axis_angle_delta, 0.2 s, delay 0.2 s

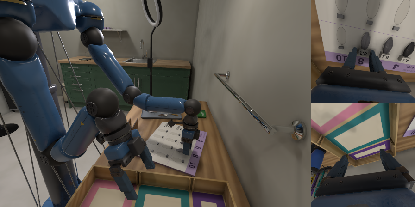R 462 -316 190, 44 -12 -89, 25 97 0, 94. L 609 18 37, 0 0 -100, 28 96 0, 38. Base. Camera 539 -617 540, -13 91 -39, 99 15 2

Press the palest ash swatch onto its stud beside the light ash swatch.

right position: 0.0 0.0 0.0
left position: -0.5 1.1 2.0; rotation: 0.00 0.18 0.98 0.5
base: 0.0 0.0 0.0
